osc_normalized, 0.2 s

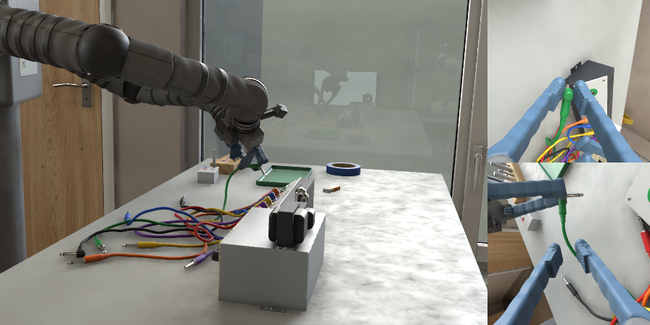R 632 -102 125, 2 75 -67, 52 -58 -63, 19. L 694 -3 95, 51 -50 -69, 44 -54 72, 12. Camera 477 -1558 388, 11 98 -18, 99 -11 2

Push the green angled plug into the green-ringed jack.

[-0.191, -0.227, 0.003, -0.025, -0.105, 0.148, 0.69, 0.008, -0.089, 0.039, 0.168, -0.098, -0.124, 1.00]
